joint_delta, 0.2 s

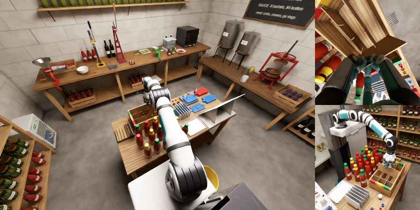R joints 13 71 44 -2 68 79, 757 -163 214, -7 -1 -100, -1 -100 2, 10, tips 0 -9 145, 11 -2 147, 8 13 146, -8 13 146, -11 -2 147. Torso joints 862. Base. Camera 16 148 1010, 61 -33 -72, -47 -88 0

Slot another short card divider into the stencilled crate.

R502471563504445498490t500503499i497504498m498496498r502495498l503504497
